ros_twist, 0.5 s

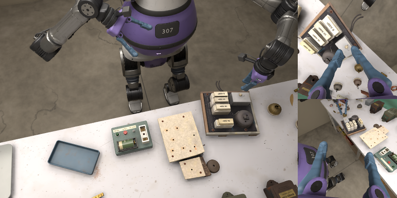R 337 -161 314, 37 71 -60, 72 -63 -30, 100. L 524 237 156, -4 -10 -99, -83 56 -2, 22. Camera 894 -275 957, -44 12 -89, 23 97 1

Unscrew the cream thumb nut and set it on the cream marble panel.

right_twist: {linear: {x: 0.000, y: 0.000, z: 0.000}, angular: {x: 0.00, y: 0.00, z: 0.00}}
right_gripper: {position: 0.100}
left_twist: {linear: {x: 0.027, y: 0.000, z: -0.032}, angular: {x: 0.16, y: -0.07, z: -0.12}}
left_gripper: {position: 0.022}
